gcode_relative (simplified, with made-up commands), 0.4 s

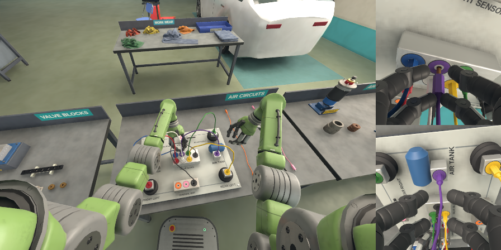R 509 -218 218, -5 38 -92, -99 -13 0, 19, tips 19 -18 147, 18 17 147, -18 18 147, -18 -17 146. L 508 61 104, -45 -24 -86, 47 -88 0, 19, tips 18 18 147, 18 -17 146, -18 -9 146, -18 10 146. Base. Camera 110 2 819, 63 2 -78, 3 -100 0

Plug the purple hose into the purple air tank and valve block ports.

T2 G91 G1 X-3.0 Y-0.1 Z-18.0 A0.0 B0.0 C0.0 S18.6
